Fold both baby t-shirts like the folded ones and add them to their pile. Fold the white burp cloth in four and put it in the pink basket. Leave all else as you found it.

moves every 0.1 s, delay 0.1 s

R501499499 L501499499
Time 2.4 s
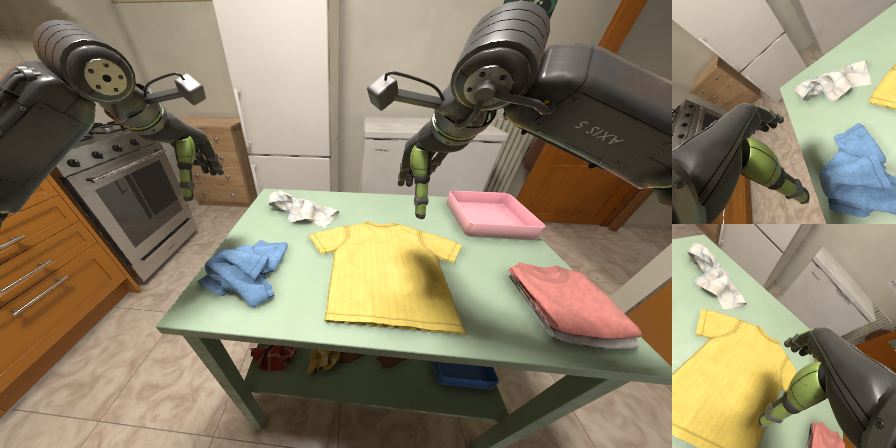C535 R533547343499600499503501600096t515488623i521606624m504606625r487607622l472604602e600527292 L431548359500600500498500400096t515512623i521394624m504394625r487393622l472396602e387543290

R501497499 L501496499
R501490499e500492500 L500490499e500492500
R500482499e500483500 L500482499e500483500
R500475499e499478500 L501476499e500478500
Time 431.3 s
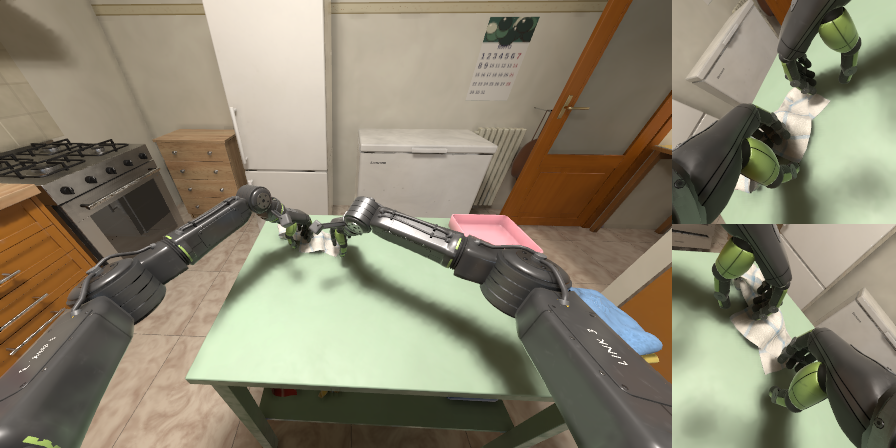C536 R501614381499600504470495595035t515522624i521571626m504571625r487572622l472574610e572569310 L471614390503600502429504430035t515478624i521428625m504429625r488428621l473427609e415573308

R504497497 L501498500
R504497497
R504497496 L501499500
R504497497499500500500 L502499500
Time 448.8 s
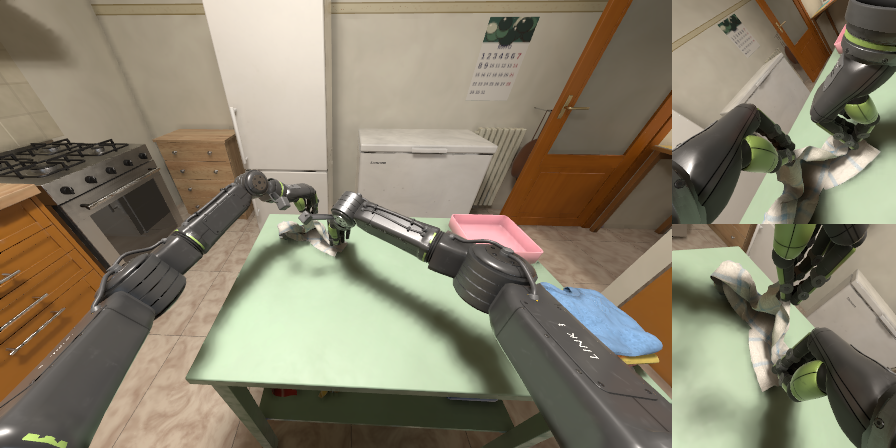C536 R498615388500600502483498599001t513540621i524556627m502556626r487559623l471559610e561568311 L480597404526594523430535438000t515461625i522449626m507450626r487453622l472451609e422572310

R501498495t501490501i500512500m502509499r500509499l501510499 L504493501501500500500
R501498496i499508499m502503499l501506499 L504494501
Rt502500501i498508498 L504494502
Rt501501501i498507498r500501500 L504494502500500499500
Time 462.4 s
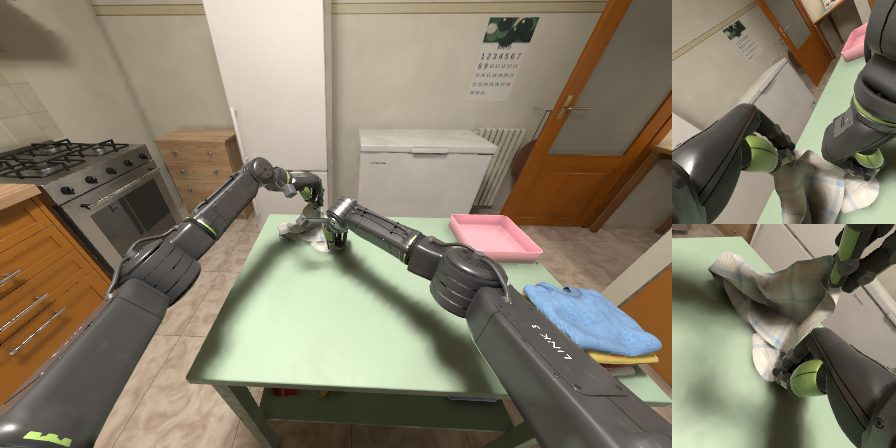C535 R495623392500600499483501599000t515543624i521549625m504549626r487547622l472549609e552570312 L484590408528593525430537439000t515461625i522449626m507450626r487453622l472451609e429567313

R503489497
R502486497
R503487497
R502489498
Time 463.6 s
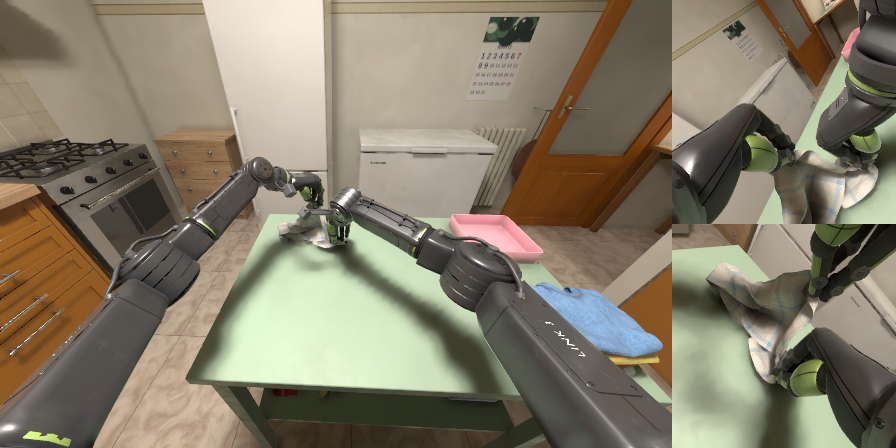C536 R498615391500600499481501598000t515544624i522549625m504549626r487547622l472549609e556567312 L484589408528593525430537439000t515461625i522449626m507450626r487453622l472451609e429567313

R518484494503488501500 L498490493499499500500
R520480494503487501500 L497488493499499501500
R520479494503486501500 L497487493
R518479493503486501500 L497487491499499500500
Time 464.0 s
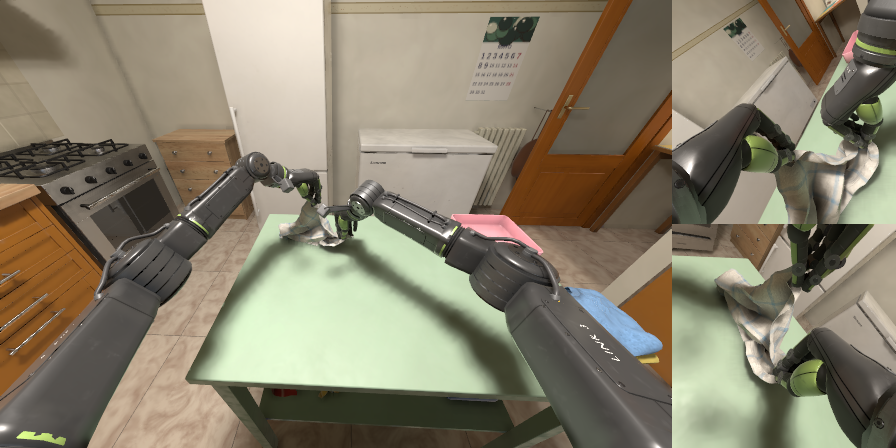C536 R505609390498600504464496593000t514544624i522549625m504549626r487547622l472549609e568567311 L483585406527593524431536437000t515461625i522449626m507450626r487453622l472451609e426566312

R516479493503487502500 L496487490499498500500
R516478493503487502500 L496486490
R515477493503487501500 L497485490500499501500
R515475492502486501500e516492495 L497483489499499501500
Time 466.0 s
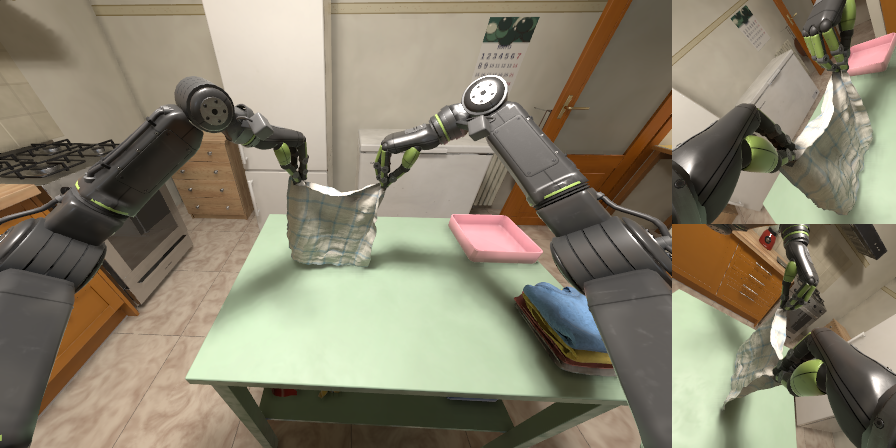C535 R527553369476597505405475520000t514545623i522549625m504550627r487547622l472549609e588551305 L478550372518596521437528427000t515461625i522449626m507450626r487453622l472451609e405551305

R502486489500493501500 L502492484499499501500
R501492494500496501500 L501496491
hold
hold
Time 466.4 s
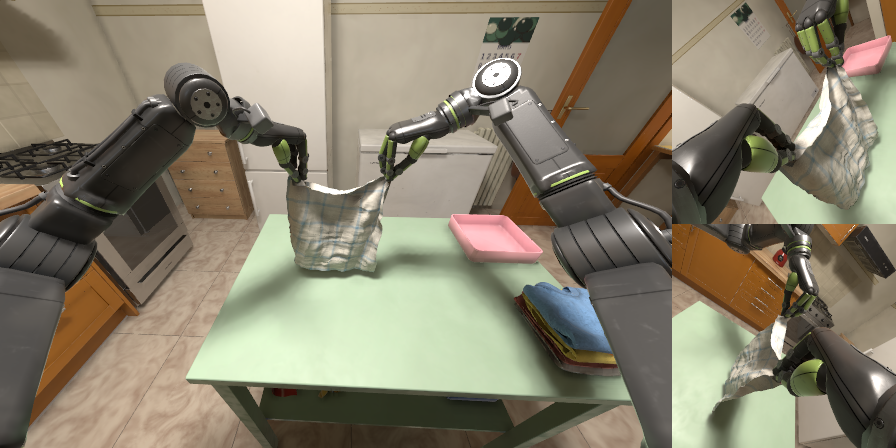C535 R528548365474596503404474511000t514545623i522549625m504550627r487547622l472549609e587548305 L479548367517596520438526426000t515461625i522449626m507450626r487453622l472451609e403549304

hold
R500499498
hold
hold
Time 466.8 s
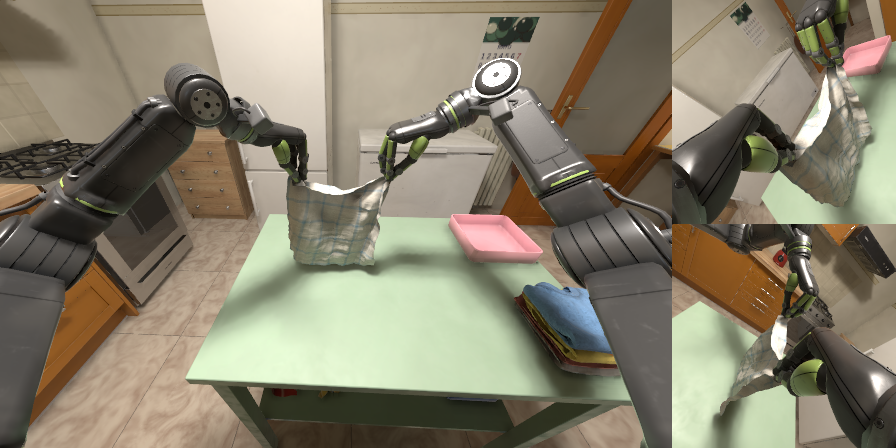C535 R528548365474596503404474511000t514545623i522549625m504550627r487547622l472549609e587548305 L479548367517597520438526426000t515461625i522449626m507450626r487453622l472451609e403549304

hold
hold
hold
hold
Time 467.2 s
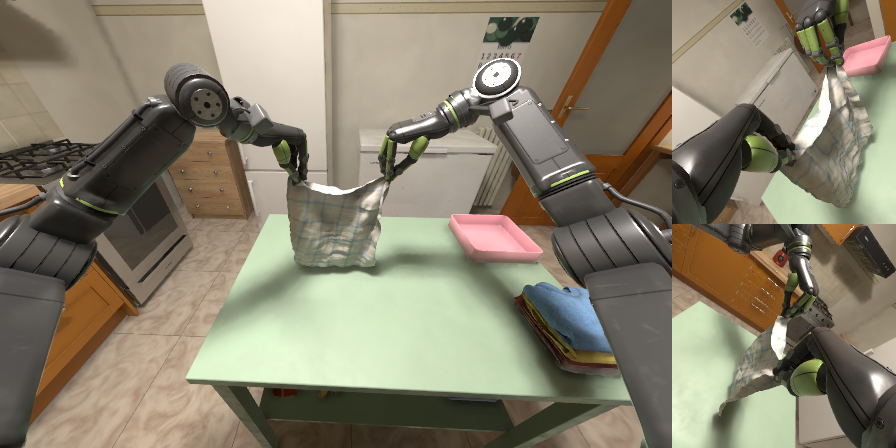C535 R528548365474596503404474511000t514545623i522549625m504550627r487547622l472549609e587548305 L479548367517597520438526426000t515461625i522449626m507450626r487453622l472451609e403549304

hold
hold
hold
hold
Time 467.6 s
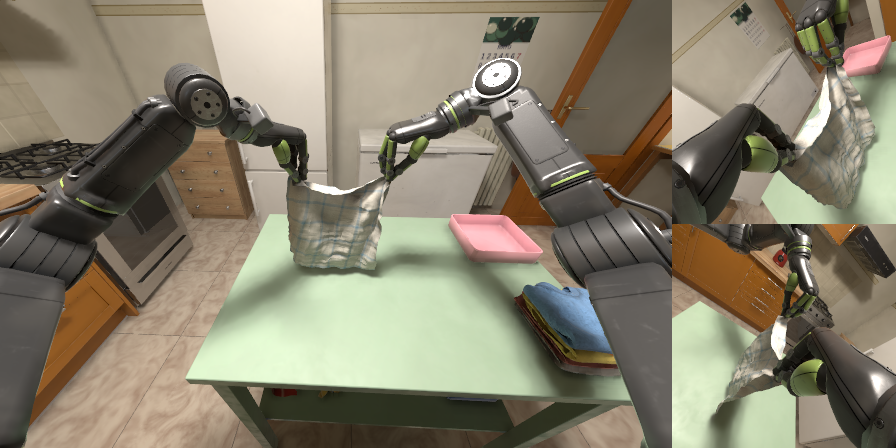C535 R528548365474596503404474511000t514545623i522549625m504550627r487547622l472549609e587548305 L479548367517597520438526426000t515461625i522449626m507450626r487453622l472451609e403549304

hold
hold
hold
hold
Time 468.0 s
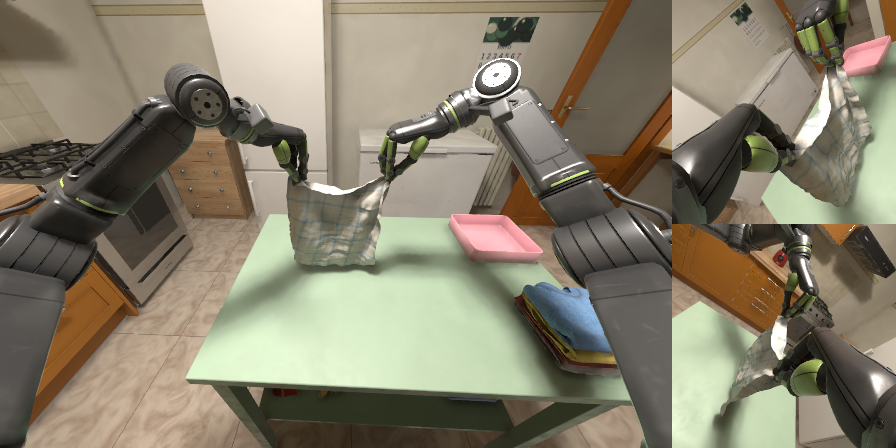C535 R528548365474596503404474511000t514545623i522549625m504550627r487547622l472549609e587548305 L479548367517597520438526426000t515461625i522449626m507450626r487453622l472451609e403549304

hold
hold
hold
hold
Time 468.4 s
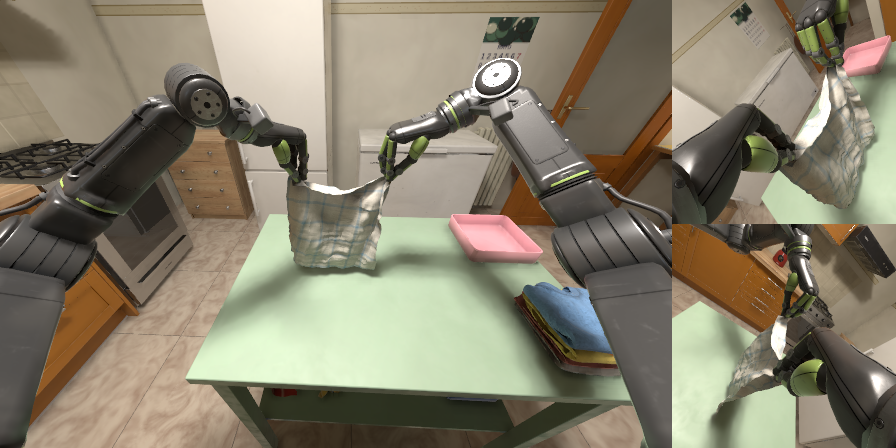C535 R528548365474596503404474511000t514545623i522549625m504550627r487547622l472549609e587548305 L479548367517597520438526426000t515461625i522449626m507450626r487453622l472451609e403549304

hold
hold
hold
hold
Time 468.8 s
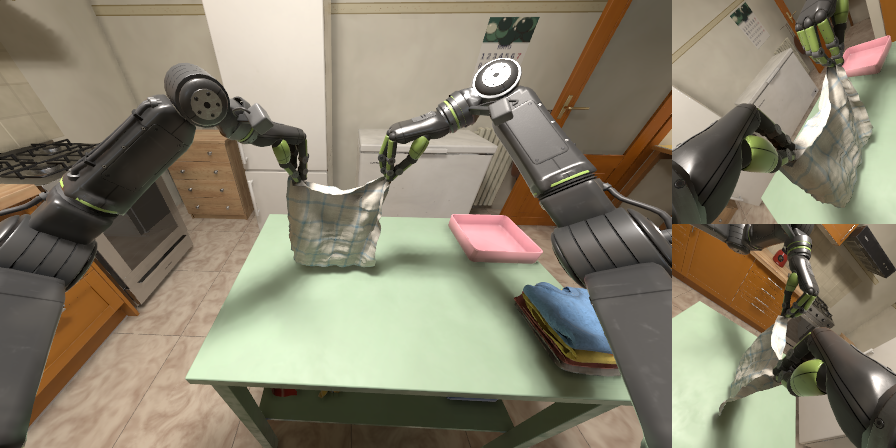C535 R528548365474596503404474511000t514545623i522549625m504550627r487547622l472549609e587548305 L479548367517597520438526426000t515461625i522449626m507450626r487453622l472451609e403549304

hold
hold
R501499504 L499499503500499500500
R501501509500499501500 L498501508500498500500
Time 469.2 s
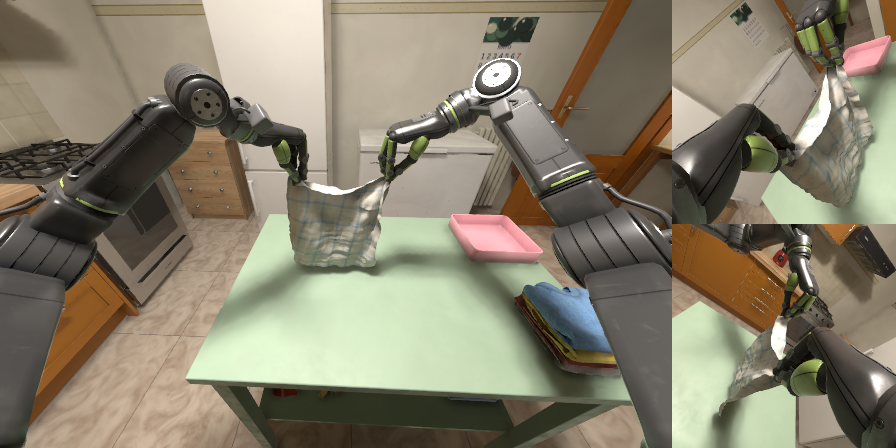C535 R528548365474596503404474511000t514545623i522549625m504550627r487547622l472549609e587548305 L479548367517597520438526426000t515461625i522449626m507450626r487453622l472451609e403549304

R501503514500498502500 L496504514500497500500
R502506516501497503500 L494508516500496501500
R502510509501495501500 L495512509500496501500
R502514499500492499500 L498514498
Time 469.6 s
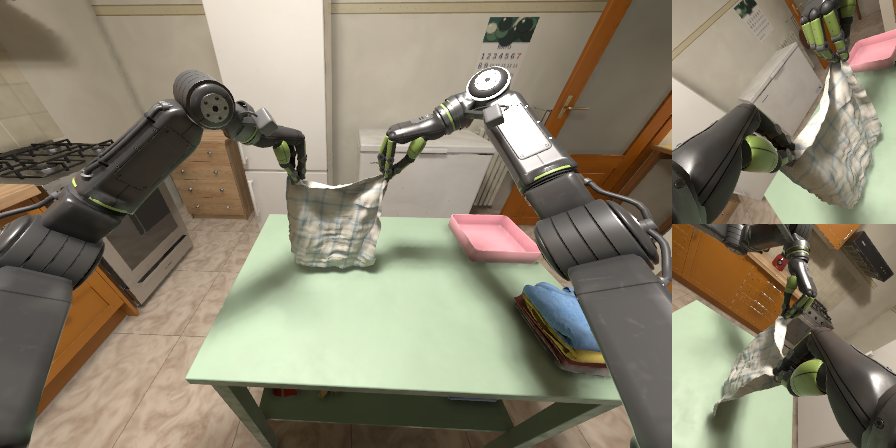C536 R529550371471596502405471507000t514545623i522549625m504550627r487547622l472549609e581546307 L477551373515597520441525423000t515461625i522449626m507450626r487453622l472451609e405550305

R501515490500491498500 L499515489499499501500
R500515484501491498500e506510500 L500515485
R501516482501492497500e511511497 L501516484499500501500e490505495
R501516483500493497500 L501516483498500501500
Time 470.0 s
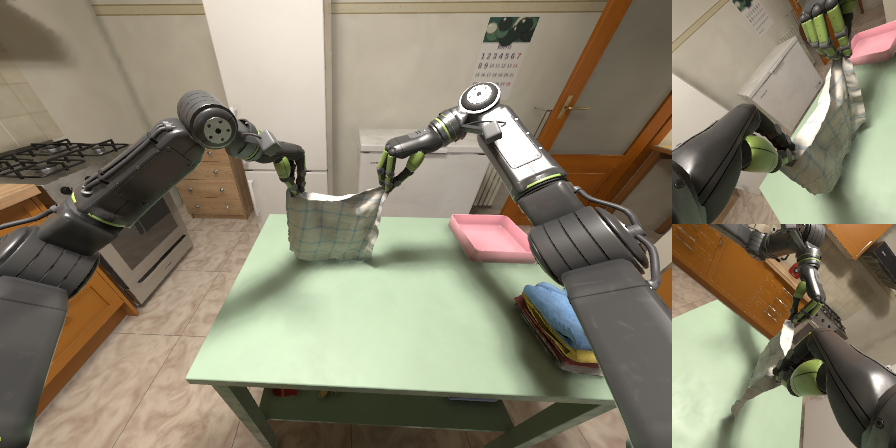C535 R529557367473596499404473495000t514545623i522549625m504550627r487547622l472549609e581549308 L477558369514597519442524422000t515461625i522449626m507450626r487453622l472451609e402553303

R500516483499495498500 L500515483498500501500
R500516483500497498500 L500516484498500502500
R501515483500498498500 L501515483
R501515483500498499500 L501515483498500501500
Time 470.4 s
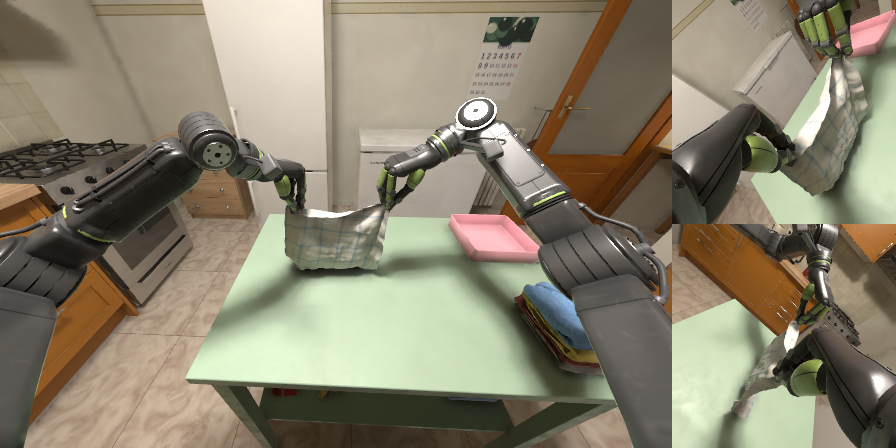C535 R529564361477597498403477488000t514545623i522549625m504550627r487547622l472549609e587555306 L477565362512598517442521422000t515461625i522449626m507450626r487453622l472451609e398555301

R500515482500498499500 L500515483498500501500
R500515482500497498500 L501515483498500501500
R500515483500497498500 L501514482498500501500
R501515483500498498500 L500515482498500501500
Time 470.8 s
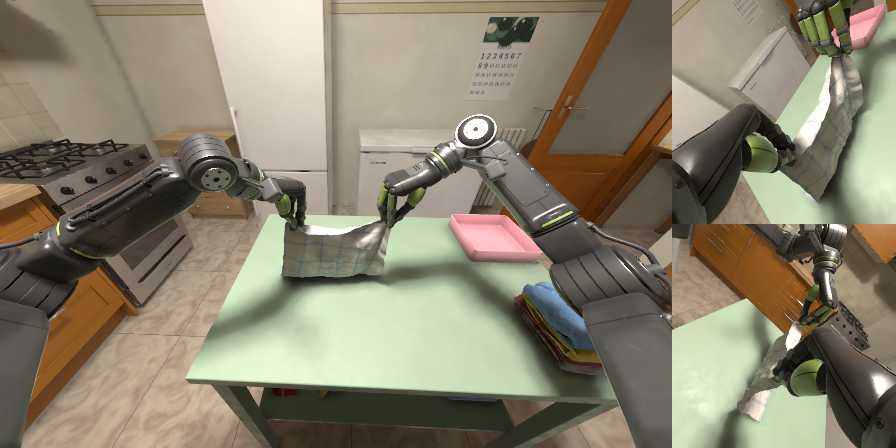C535 R530571354480598497403479485000t514545623i522549625m504550627r487547622l472549609e592561303 L477572355511598514441518421000t515461625i522449626m507450626r487453622l472451609e395558298

R501514482500498498500 L500515483499500501500
R500514482500498498500 L501514483499500501500
R500514482500498498500e511508491 L501514482498500502500
R500514482500498499500e511508491 L500514482498500502500
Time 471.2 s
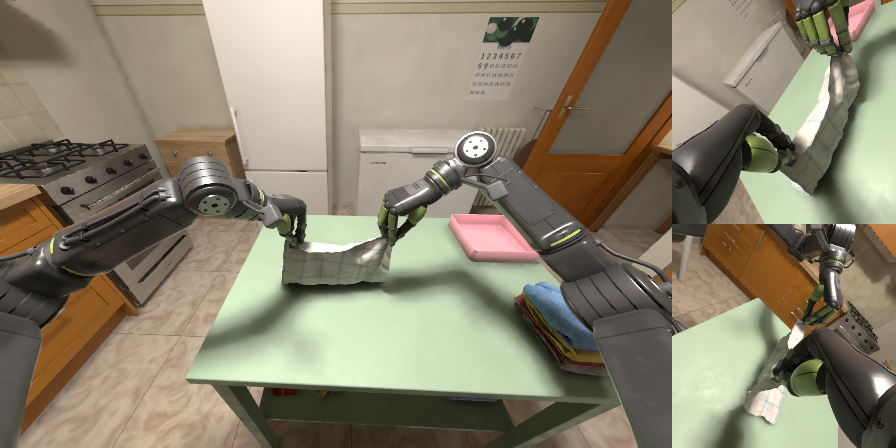C535 R530578346483598497403483482000t514545623i522549625m504550627r487547622l472549609e597566300 L477579348509599512441515421000t515461625i522449626m507450626r487453622l472451609e392561296

R500514481500498499500e511507491 L501514482498500501500
R500514481500499498500e511508490 L501514481498501501500
R501513481501500498500 L501513482498501502500
R500514481 L500514482497501502500
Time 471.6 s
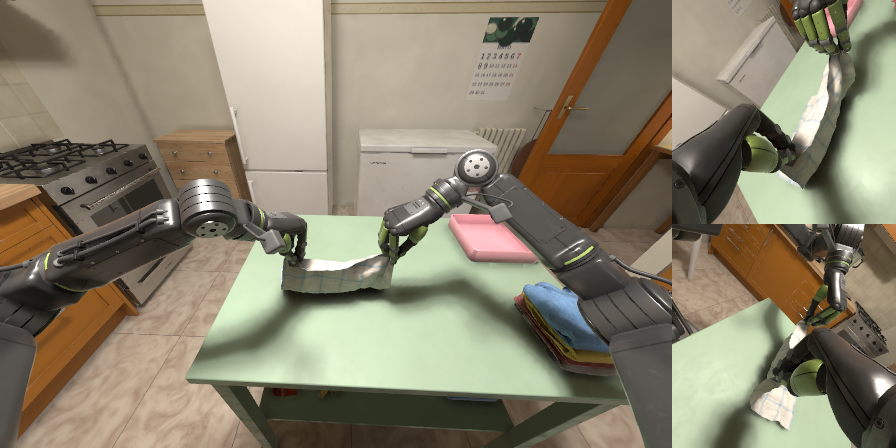C535 R530585339485599497403485480000t514545623i522549625m504550627r487547622l472549609e602569295 L477585341507599510440512421000t515461625i522449626m507450626r487453622l472451609e390563294

R500514481500500499500 L501514481497501502500
R500513481500500498500 L501513481498501502500
R500513481 L501512481498501502500
R501513481500500498500 L500512481498501502500
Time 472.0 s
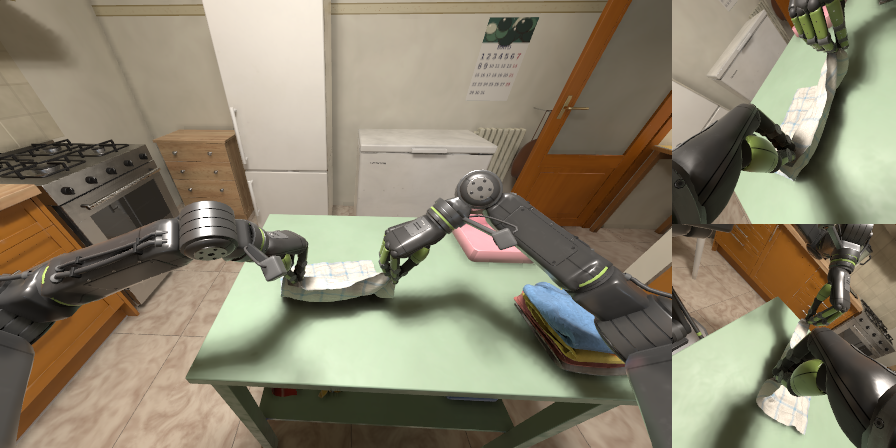C535 R530591331488599498403487480000t514545623i522549625m504550627r487547622l472549609e607573291 L477592333504600506439507421000t515461625i522449626m507450626r487453622l472451609e389565293

R501512481 L500513481497500502500
R500512481500499498500 L501513481
R500512481 L501512481498501501500
R500512481500500499500 L500511482498501502500
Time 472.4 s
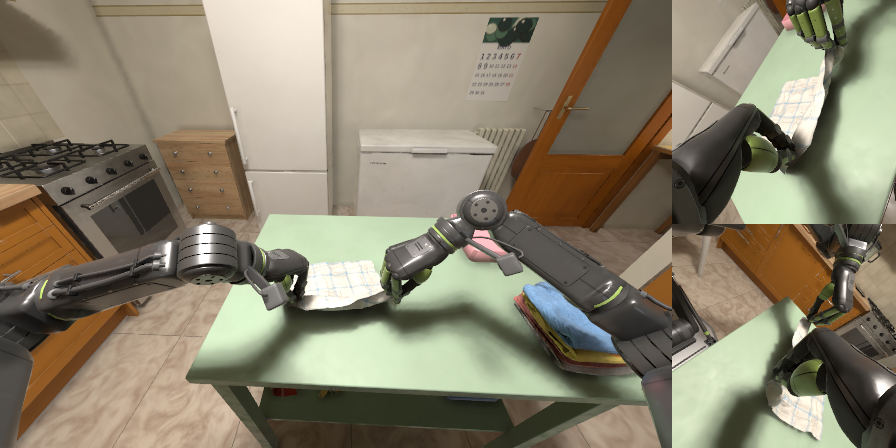C535 R530597323490599498403490480000t514545623i522549625m504550627r487547622l472549609e610576286 L478598325502600503439504421000t515461625i522449626m507450626r487453622l472451609e388568292

R500509484501500499500 L500509485498501502500
R500507488 L501507489
R500503493500500499500 L501503493499500500500
hold
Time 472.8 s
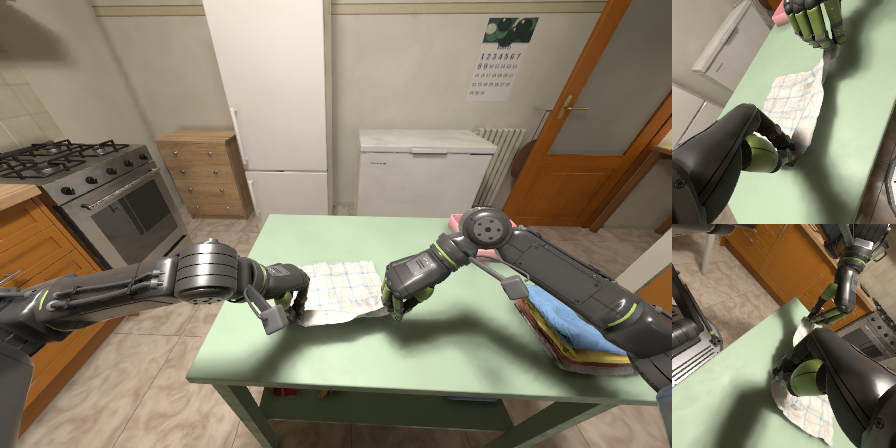C535 R531601318491600499402491480000t514545623i522549625m504550627r487547622l472549609e613577282 L478601320500600501438500422000t515461625i522449626m507450626r487453622l472451609e388569291

L500499499
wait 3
R499499500 L499499500
Le500495500
hold
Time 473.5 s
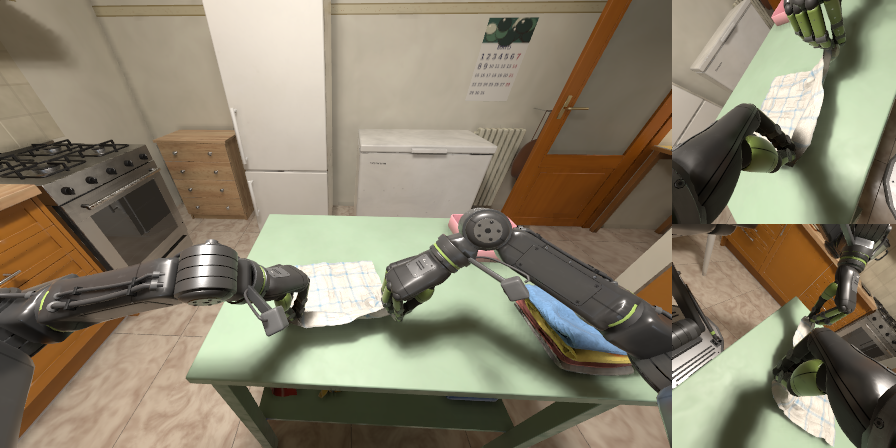C535 R531601318492600498402492480000t514545623i522549625m504550627r487547622l472549609e613577282 L478602319500600500438500422000t515461625i522449626m507450626r487453622l472451609e388570291

hold
hold
R499497503 L499498502499500500500
R498496507 L498496505497499500500
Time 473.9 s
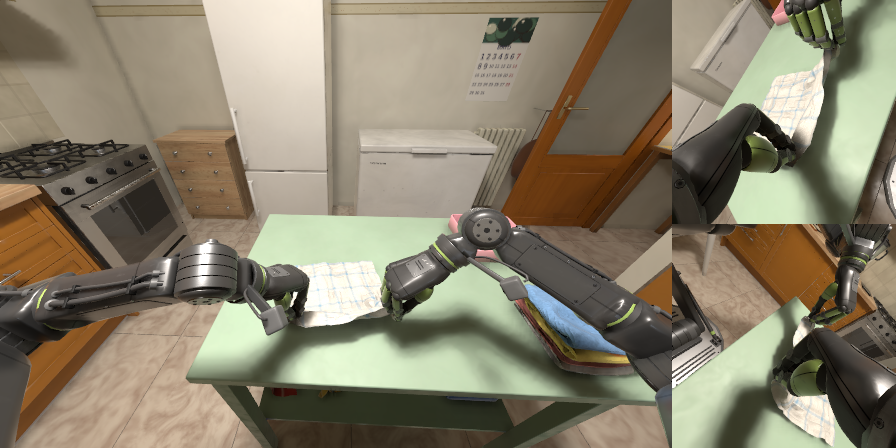C535 R530601318492600498402492480000t514545623i522549625m504550627r487547622l472549609e613577282 L478601320500600500438500422000t515461625i522449626m507450626r487453622l472451609e388568291

R496494512500498499500 L496495509495499500500
R496493515 L496494511494499500500
R495493517501498499500 L495494513494499500500
R496494517501498498500 L495495513494499500500
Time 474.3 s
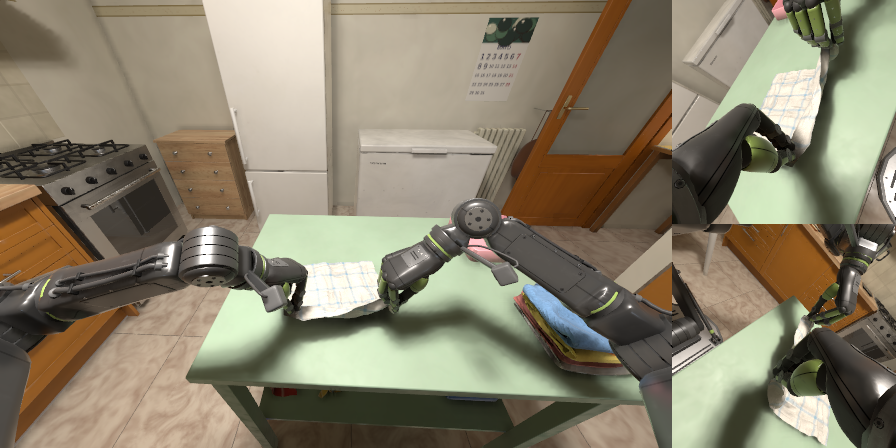C535 R529599323493600498403492478000t514545623i522549625m504550627r487547622l472549609e610577287 L476600323500600493439495421000t515461625i522449626m507450626r487453622l472451609e388567292

R495495518501498498500 L495496513493498500500
R496497518501498499500 L495497514493498500500
R496499518501498499500 L496499515494498500500
R496500518e487495512 L496500515495498501500
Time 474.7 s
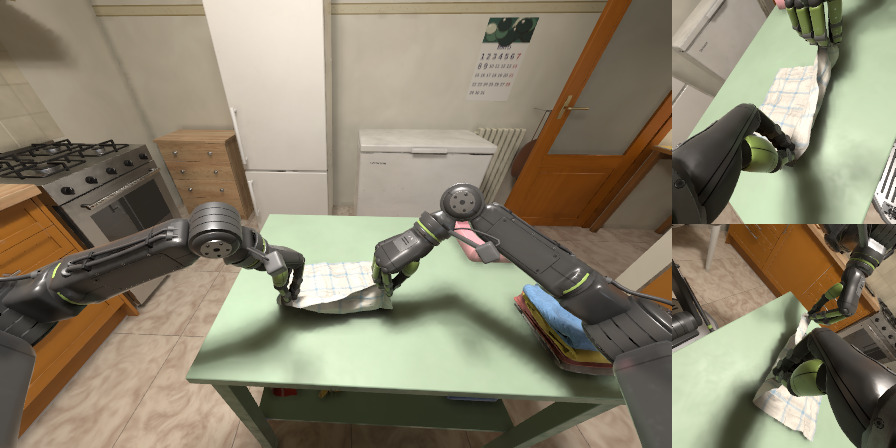C535 R527597331495600499403495475000t514545623i522549625m504550627r487547622l472549609e604575292 L474599329501599483441487421000t515461625i522449626m507450626r487453622l472451609e390566293

R496500518501499499500e487494512 L496501515495499501500
R496501518501499499500e487495511 L496501515495499500500
R496502518501499498500 L496502515495498500500
R497502518 L496503516496498501500
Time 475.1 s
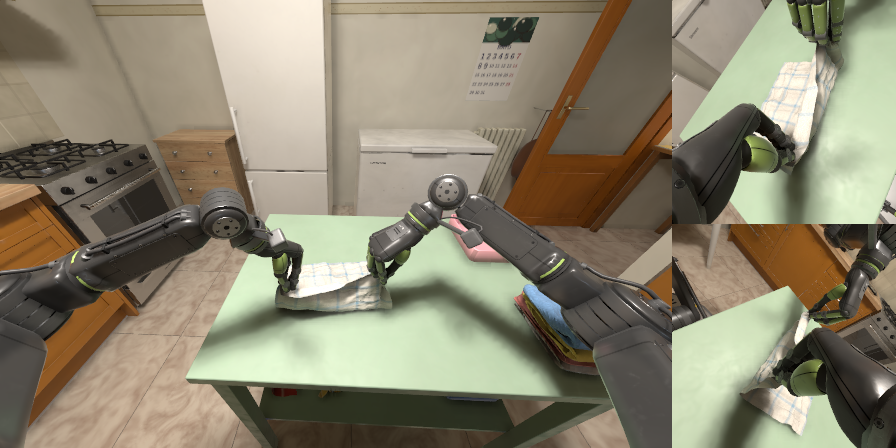C535 R526598339496600499404496473000t514545623i522549625m504550627r487547622l472549609e598573297 L473599335500597475442480421000t515461625i522449626m507450626r487453622l472451609e392566295

R497502517500498499500 L496504516496498501500
R497503517501498499500 L496503516495498500500
R496504517501499498500 L496504517495498500500
R497505517501499498500 L497505516495499501500
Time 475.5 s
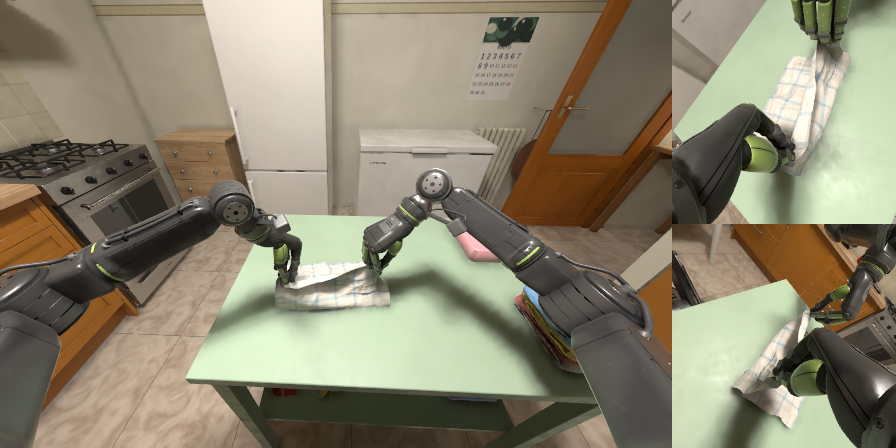C535 R524599347498600500404498471000t514545623i522549625m504550627r487547622l472549609e592572301 L471601342501595468445474421000t515461625i522449626m507450626r487453622l472451609e395567298

R497505517 L497506516495498501500
R497506517 L497506516496498501500
R497508516 L497507515496498501500
R498509515 L498508514497498501500
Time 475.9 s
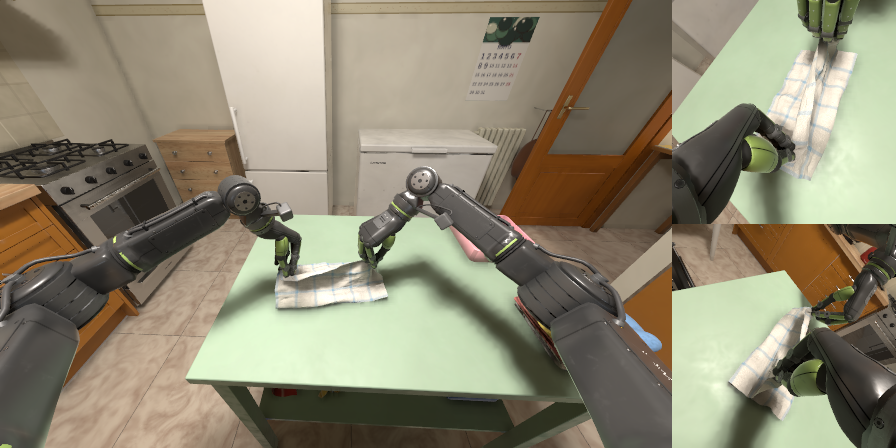C535 R523602354500600500405500470000t514545623i522549625m504550627r487547622l472549609e585571305 L469604349501592461447467422000t515461625i522449626m507450626r487453622l472451609e400567301

R498511514 L498510513497498501500
R498512513 L498511512497499501500
R498513512 L497512512497499501500
R498513511 L498512511497498501500
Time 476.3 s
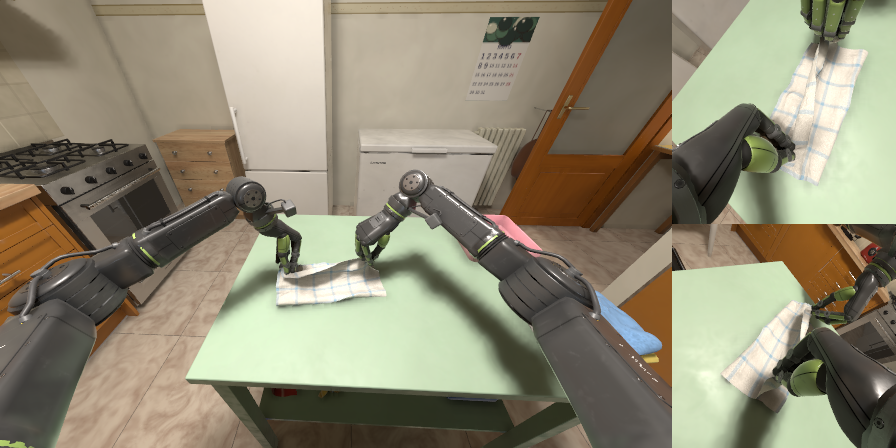C535 R522607361500600500405500470000t514545623i522549625m504550627r487547622l472549609e579571307 L468608355501590456449462422000t515460625i522449626m507450626r487453622l472451609e404568304

R498514510 L498513510497498500500
R498514510 L499512510497499500500
R499512508 L499510508498499501500
R499508505 L499507505499499501500
